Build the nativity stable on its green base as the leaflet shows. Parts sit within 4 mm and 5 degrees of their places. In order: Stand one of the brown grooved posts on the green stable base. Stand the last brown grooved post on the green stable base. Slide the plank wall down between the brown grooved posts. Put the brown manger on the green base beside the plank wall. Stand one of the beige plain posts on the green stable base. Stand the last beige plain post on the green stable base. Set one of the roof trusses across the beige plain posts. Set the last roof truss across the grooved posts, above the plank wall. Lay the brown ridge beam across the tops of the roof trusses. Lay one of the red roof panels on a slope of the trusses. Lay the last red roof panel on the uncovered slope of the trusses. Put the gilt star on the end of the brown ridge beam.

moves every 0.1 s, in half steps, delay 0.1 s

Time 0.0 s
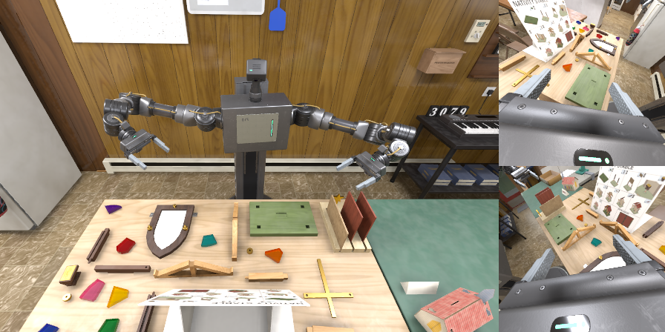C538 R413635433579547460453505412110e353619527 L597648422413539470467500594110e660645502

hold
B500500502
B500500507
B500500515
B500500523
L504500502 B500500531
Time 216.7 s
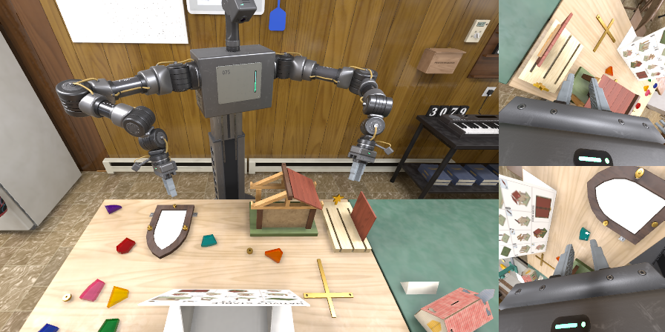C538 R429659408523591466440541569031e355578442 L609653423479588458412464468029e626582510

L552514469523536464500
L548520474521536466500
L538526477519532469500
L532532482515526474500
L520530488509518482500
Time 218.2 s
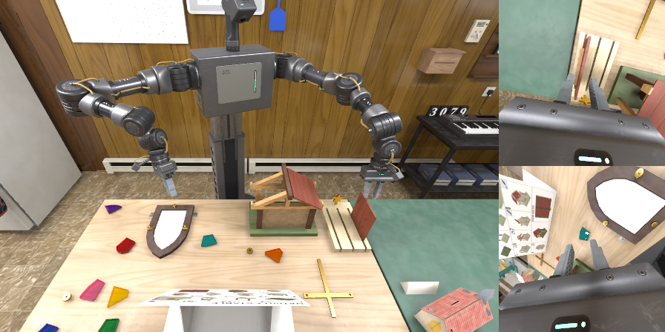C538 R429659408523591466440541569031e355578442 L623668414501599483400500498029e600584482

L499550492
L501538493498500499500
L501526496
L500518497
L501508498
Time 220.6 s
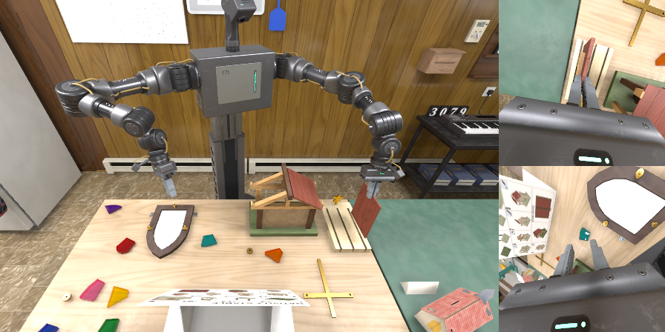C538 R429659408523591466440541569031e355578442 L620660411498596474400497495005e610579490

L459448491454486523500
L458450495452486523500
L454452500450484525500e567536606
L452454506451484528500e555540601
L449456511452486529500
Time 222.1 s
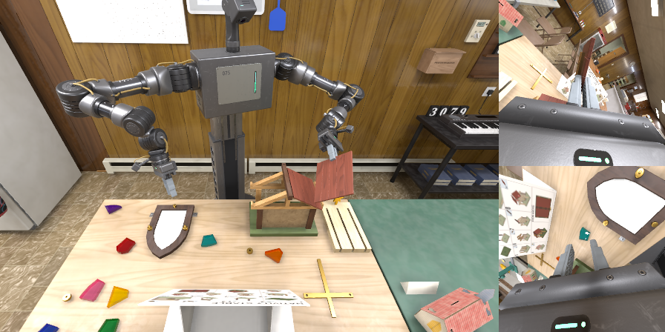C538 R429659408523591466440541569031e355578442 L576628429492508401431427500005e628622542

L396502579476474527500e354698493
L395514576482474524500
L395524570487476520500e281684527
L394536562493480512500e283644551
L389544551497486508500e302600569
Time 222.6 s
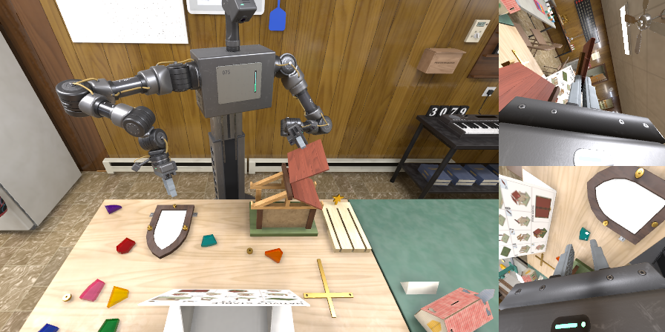C538 R429659408523591466440541569031e355578442 L552630447511493401448414500005e585665546

L390556534498492503500e342560567
L396568513
L412580490
L428586475
L454590472
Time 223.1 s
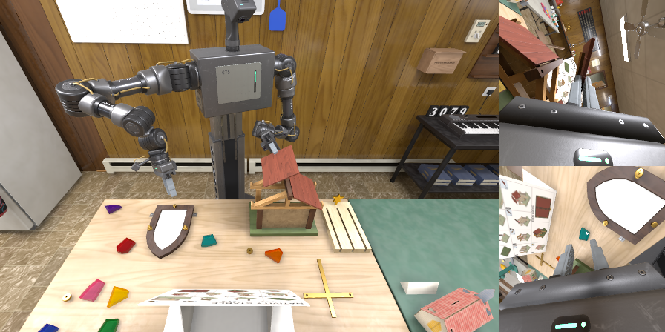C538 R429659408523591466440541569031e355578442 L527645451517492402450413499005e558674555

L473586479
L487564490
L495540496
L500518500499500502500
hold
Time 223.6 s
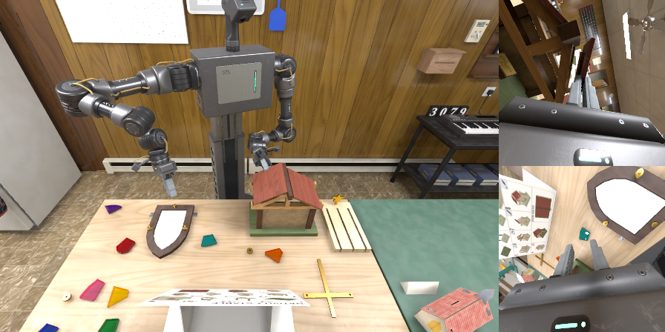C538 R429659408523591466440541569031e355578442 L522661447517492402450413499005e556674555

hold
hold
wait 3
L500502500
L500504500498500499500
L501506498
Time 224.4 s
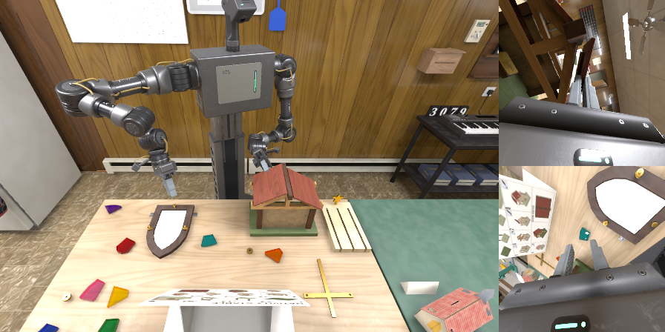C538 R429659408523591466440541569031e355578442 L522662447517492402450413499005e556674555

L501506498
L501506498
L500508500
L500508500
L499510502
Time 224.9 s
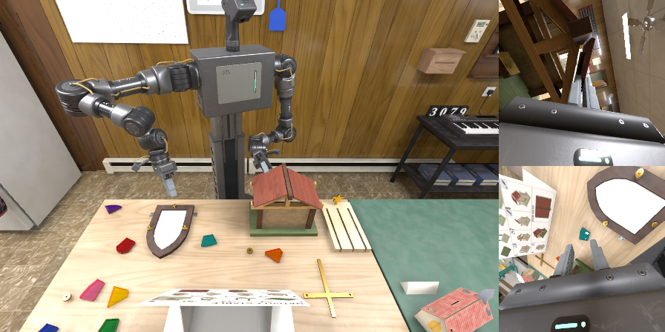C538 R429659408523591466440541569031e355578442 L522664447517491402450413499005e556674555

L500510500
L500510500
L500510500
L500510500
L500508500
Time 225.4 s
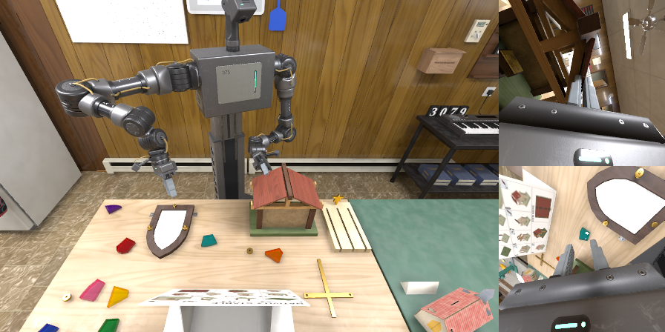C538 R429659408523591466440541569031e355578442 L522667447517491402450413499005e556674556

L500504500
hold
hold
L502502501500500500516
hold
hold
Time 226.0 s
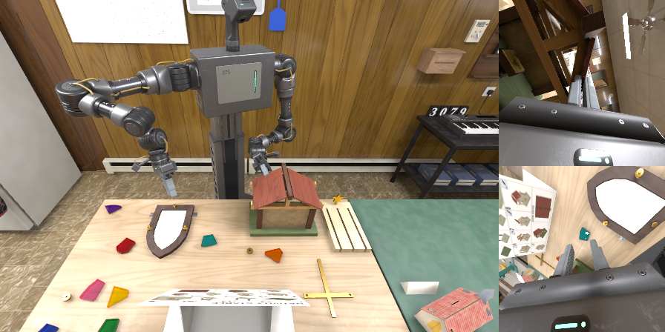C538 R429659408523591466440541569031e355578442 L522668447517491402450413500005e556674556

L500500500
hold
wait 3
L498502519500500500511e504500508
L493502538
L489504557
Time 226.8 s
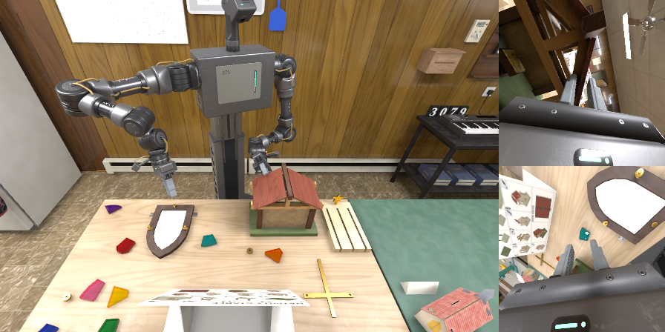C538 R429659408523591466440541569031e355578442 L522668449517491402450413499021e557674558

L486500560499502502500
L477488553496510502500
L469470534493520502500
L458448508489534504500
L449432488487544507500
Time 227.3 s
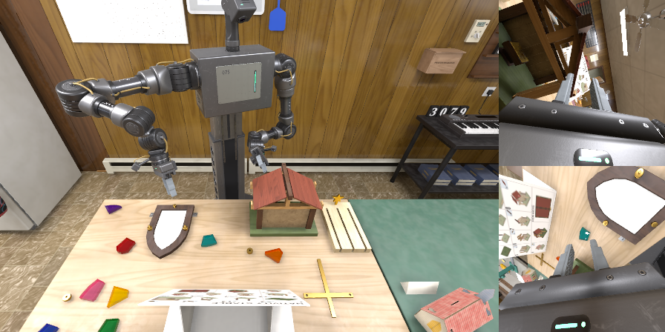C538 R429659408523591466440541569031e355578442 L517666460510489401451413504032e559674565

L443426479488552509500e589480438
L445430480491556508500
L448438482498560506500
L454448487504560505500
L463454489510558503500
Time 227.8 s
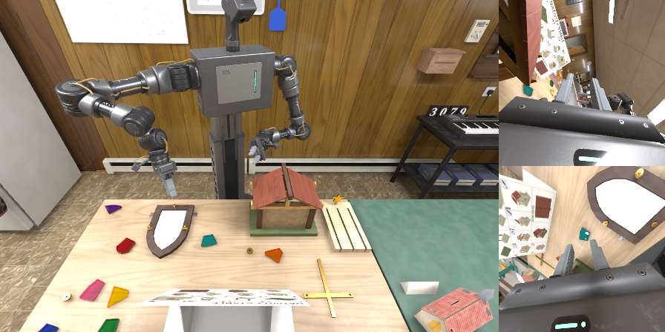C538 R429659408523591466440541569031e355578442 L504649457470481406464411529032e579668552

L471460492514556501500
L479464494521556499500
L491470495526552495500
L504474495535548491500e598370407
L515478497539544489500e590358413
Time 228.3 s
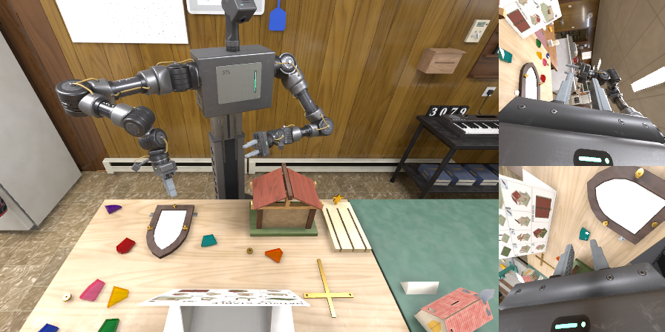C538 R429659408523591466440541569031e355578442 L497640455431492428480407530032e603650531

L528484496544540486500
L538492497546534483500
L549498495550526481500
L559502493552520479500
L570506491554514476500
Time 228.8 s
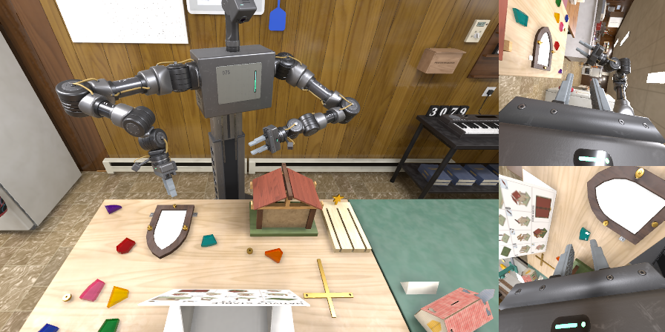C538 R429659408523591466440541569031e355578442 L504637454414522455474403502032e620617515

L576512491554508473500
L584516489552500472500
L590520489552494472500e510412490
L595522488551488474500
L600524489549484472500
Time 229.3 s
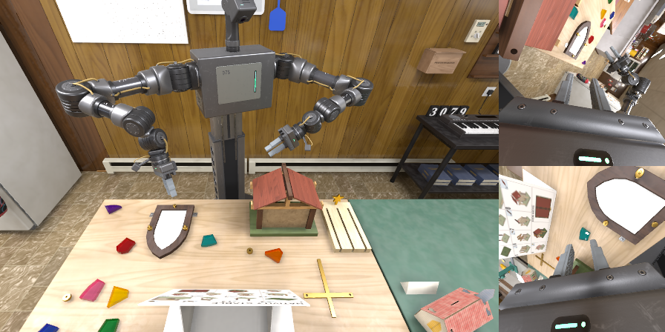C538 R429659408523591466440541569031e355578442 L523640452420555476455419462032e625592511

L603528489546478473500
L604532487545474472500
L604536487544470473500
L603536489540466475500
L603538489538462477500
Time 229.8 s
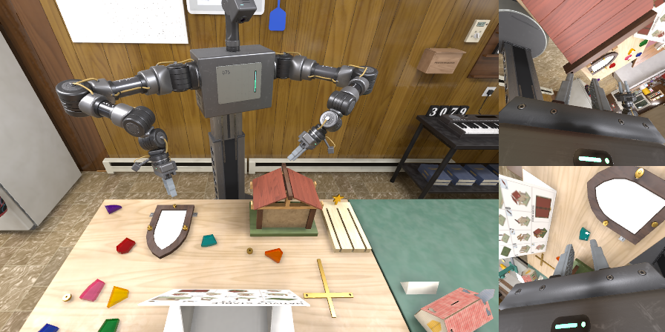C538 R429659408523591466440541569031e355578442 L551648449440579490453455424032e625579509

L603538489536460477500e490480487
L601542490533458477500e488482486
L599544491530456478500
L596546494528456481500
L598550495525458484500
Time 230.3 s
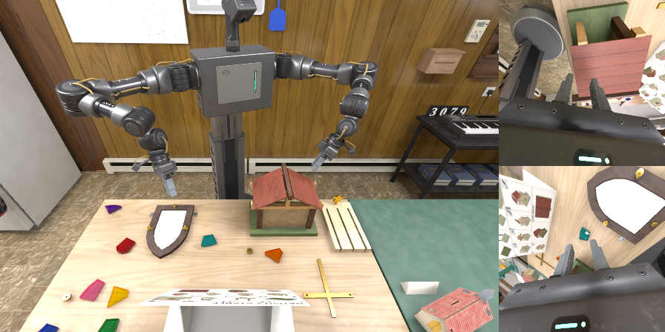C538 R429659408523591466440541569031e355578442 L576657447458591497480487403032e623577506

L602556496518466486500
L607566499513476490500
L608572501506488495500
L606580504502494497500
L590584504
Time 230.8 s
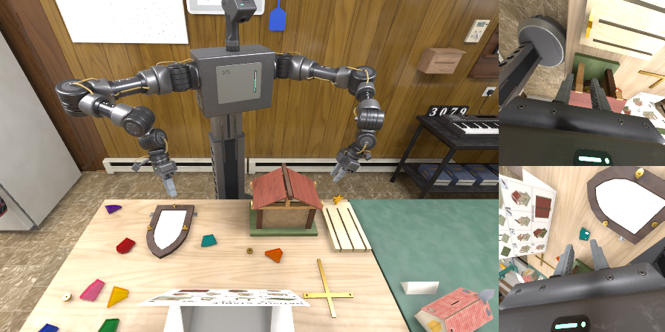C538 R429659408523591466440541569031e355578442 L601673446465594500501501400032e621584504

L569582508
L542564505
L520538503
L506518499
hold
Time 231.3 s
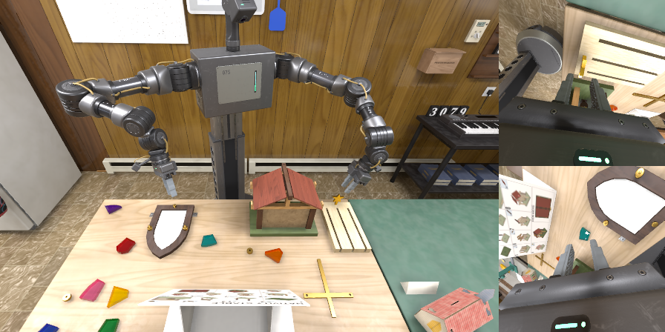C538 R429659408523591466440541569031e355578442 L614688448466594500502500400032e618592501

hold
hold
L500500500
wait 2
L493520499
L486540499
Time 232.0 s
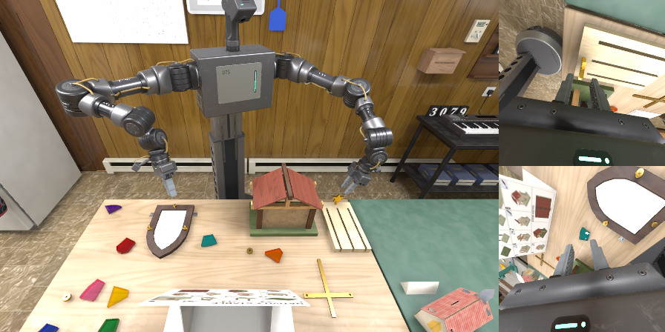C538 R429659408523591466440541569031e355578442 L614688447466594499502500400032e618593500

L480554500
L480552497499502502500
L483546499
L486538499
L490526500
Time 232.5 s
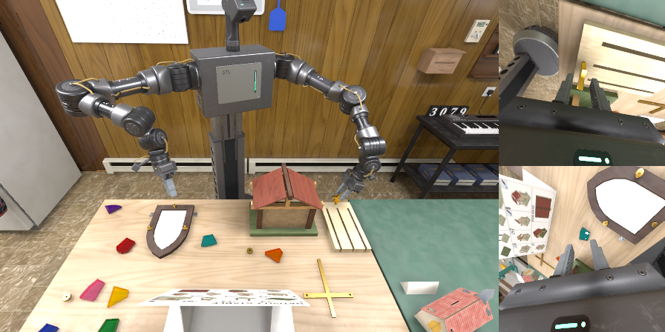C538 R429659408523591466440541569031e355578442 L609700447465594500501500400032e614601498

L493518502
L497508500
hold
hold
hold
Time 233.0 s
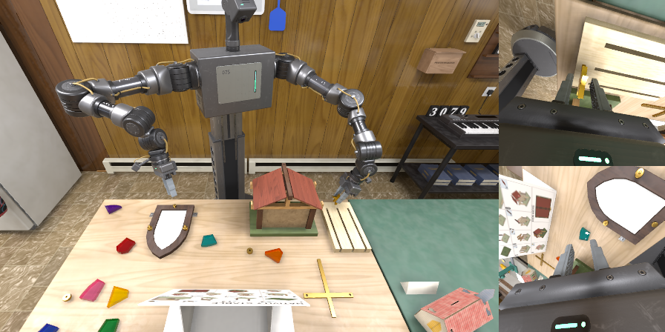C538 R429659408523591466440541569031e355578442 L608703447465594499501500400032e613603498

L500500500500500500468
hold
hold
hold
hold
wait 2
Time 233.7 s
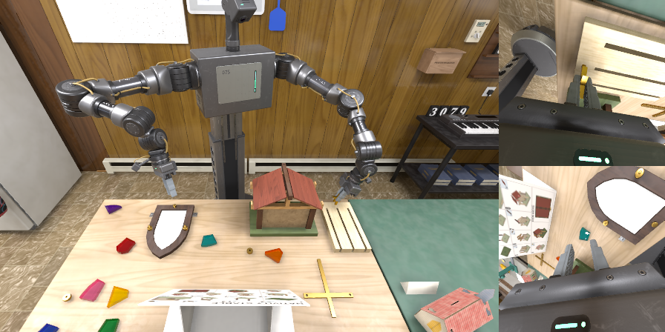C538 R429659408523591466440541569031e355578442 L608703447465594500501500400008e613603498

hold
L502482501
L500462500
L500440500
L493430502e526446518
L486416502e529438525
L474406505e529436525
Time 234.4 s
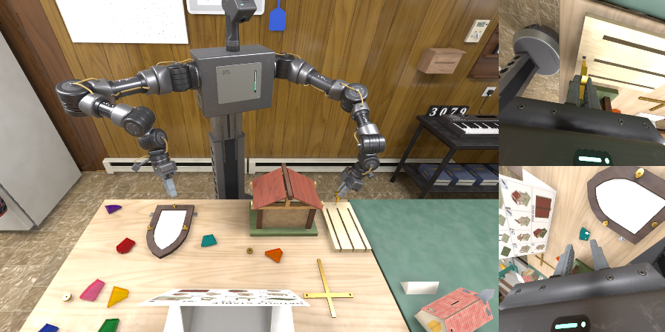C538 R429659408523591466440541569031e355578442 L608692447466594499501499400008e619593502

L458396505e526436525
L444390507
L429392506
L421398507
L410404508
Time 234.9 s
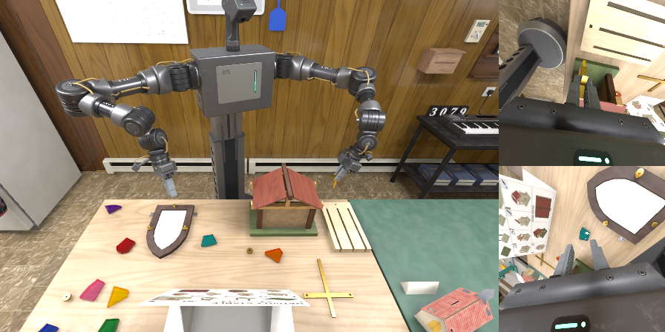C538 R429659408523591466440541569031e355578442 L595667449466594499501499400008e624579508

L403410511
L397420511502500501500e490458490
L393424511
L387434511
L383440510
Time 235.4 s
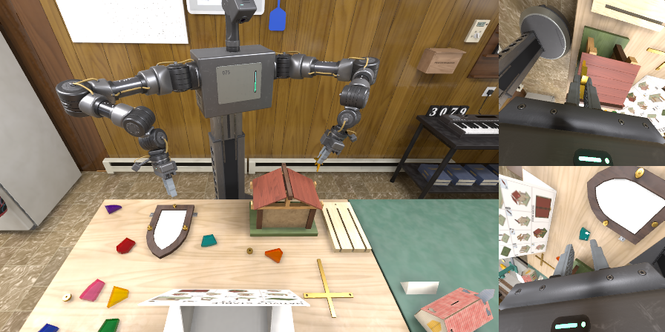C538 R429659408523591466440541569031e355578442 L571646451466594499502499400008e622569505

L380452511
L385462512
L397484511
L420504509
L449514506
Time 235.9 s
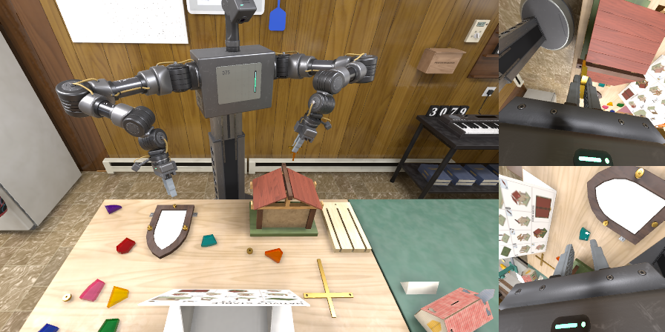C538 R429659408523591466440541569031e355578442 L544637454466594499501500400008e613567494

L476514502500498500500e488504486
L494510501e498500496
hold
hold
hold
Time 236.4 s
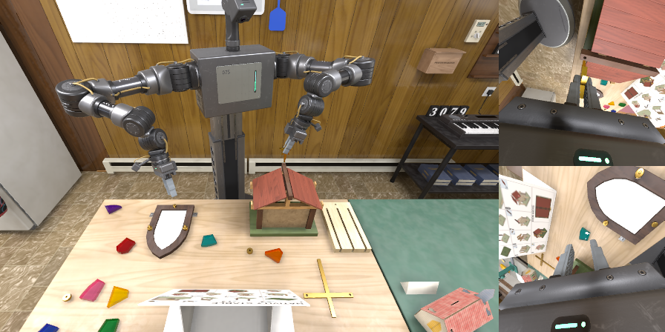C538 R429659408523591466440541569031e355578442 L539639454466594499502500400008e611567492

hold
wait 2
L500504500
L498508499
L498512499
L500510500
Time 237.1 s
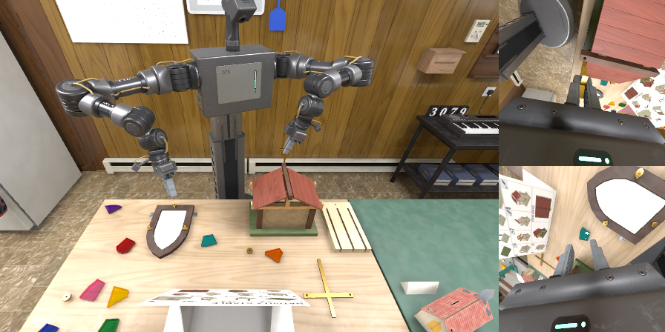C538 R429659408523591466440541569031e355578442 L539640454466594499502500400008e611568492

L502506501
L502504501
hold
L500500500
hold
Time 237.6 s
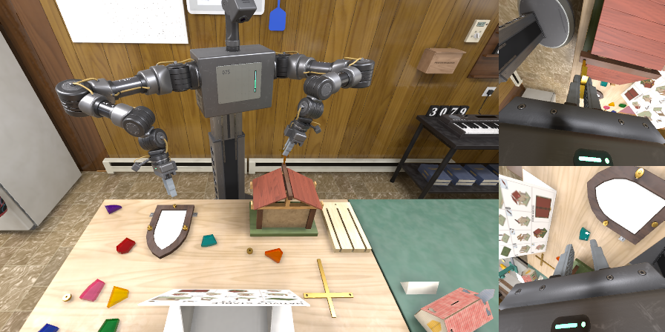C538 R429659408523591466440541569031e355578442 L539642454466594499502500400008e611569492

hold
L500504500500500503500
L502506501
L502508501
L502508501
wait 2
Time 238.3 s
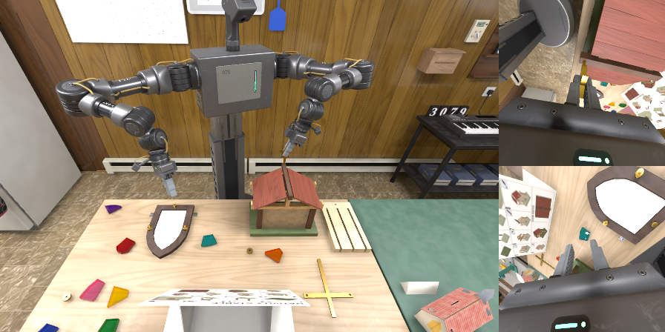C538 R429659408523591466440541569031e355578442 L539643454465594499502500400008e612570492

hold
L500500500
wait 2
L500504500
L500508500
L500512500
L500512500
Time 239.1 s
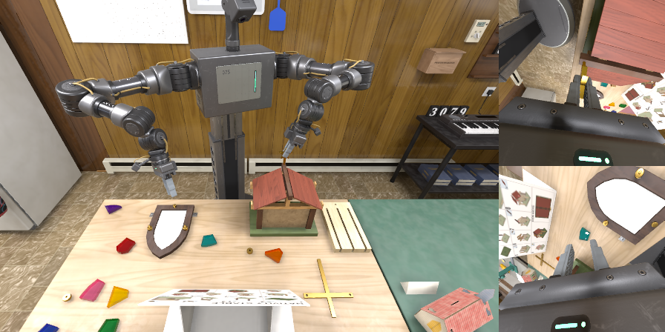C538 R429659408523591466440541569031e355578442 L539644454465594499502500400008e611571492

L502512501
L502510501
L500508500
hold
L499500502498502499500
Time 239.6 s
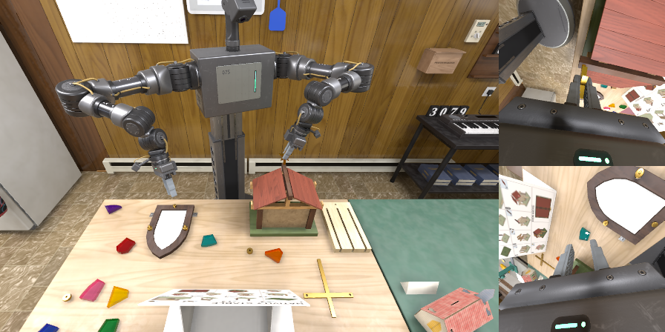C538 R429659408523591466440541569031e355578442 L539647454465594499502500400008e611573492

hold
L500500500500500500500
hold
hold
L500500500500500500516
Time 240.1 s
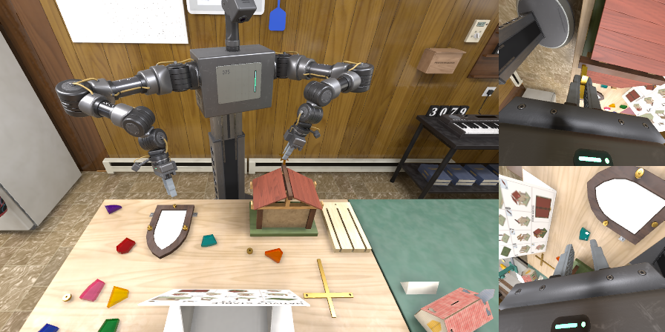C538 R429659408523591466440541569031e355578442 L539647454465594499502500400008e611573492

hold
hold
hold
hold
hold
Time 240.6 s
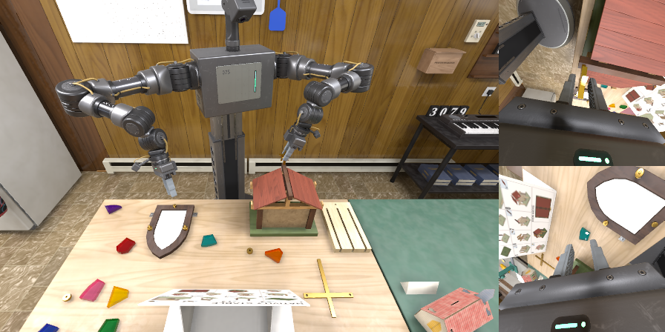C538 R429659408523591466440541569031e355578442 L539647454465594499502500400024e611573492

hold
hold
L506482502500500500520
L513464503
L520446503
L522438507
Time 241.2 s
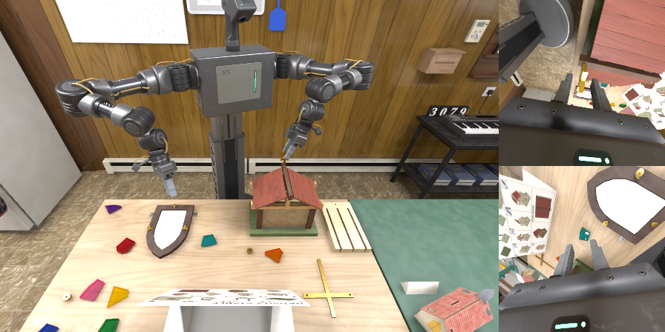C538 R429659408523591466440541569031e355578442 L541643454465594499502500400041e612571493

L521430522
L518428542e522450540
L512426570e529448553
L507426592
L503424606
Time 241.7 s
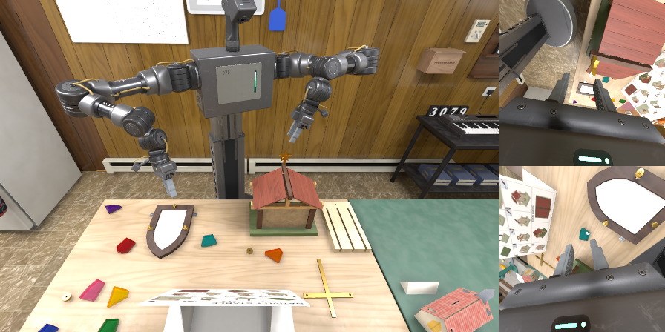C538 R429659408523591466440541569031e355578442 L545624466465594499502499400044e619558504

L502426608
L501444587
L500466556
L500484526
hold
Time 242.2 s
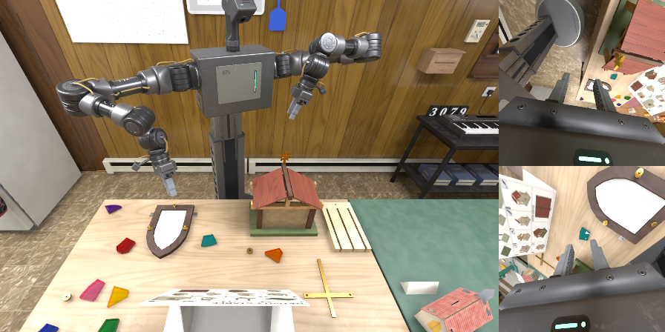C538 R429659408523591466440541569031e355578442 L546612484465594498502499400044e624551516

hold
hold
hold
hold
hold
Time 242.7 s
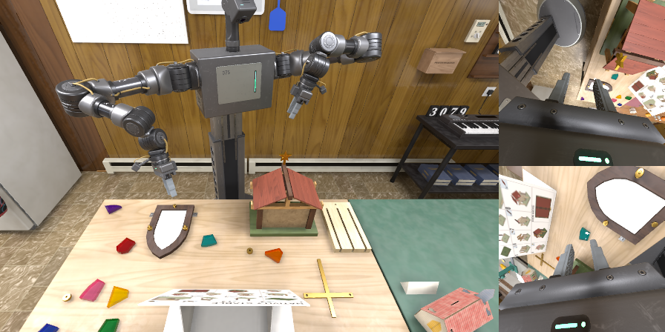C538 R429659408523591466440541569031e355578442 L546612484465594499502500400044e624551517

hold
hold
hold
hold
hold
hold
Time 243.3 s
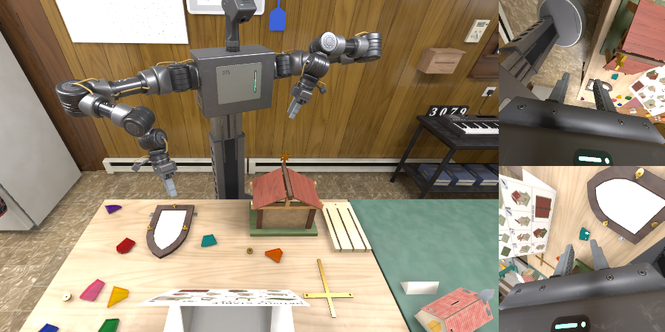C538 R429659408523591466440541569031e355578442 L546612484465594499502500400044e624551517

hold
hold
hold
hold
hold
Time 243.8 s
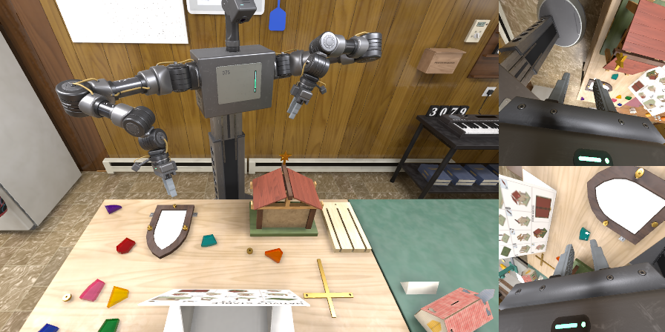C538 R429659408523591466440541569031e355578442 L546612484465594499502500400044e624551517

done
